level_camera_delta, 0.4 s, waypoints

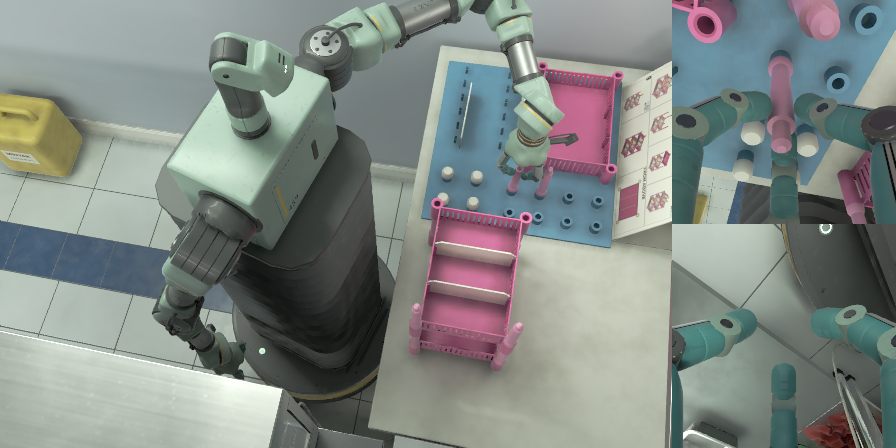R -452 1949 420, 0 100 8, 100 0 -1, 40, tips 0 -28 147, 24 14 147, -24 14 147. L 294 1440 736, 0 100 -1, 57 -1 -82, 18, tips 0 16 146, 15 -9 147, -15 -9 147. Base. Camera 2428, -8 92 39, 100 8 0

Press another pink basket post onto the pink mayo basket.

R500500500500500500501t500500500m500500500 L499509500500500500482t500486494i483510490m518509490 B500500500
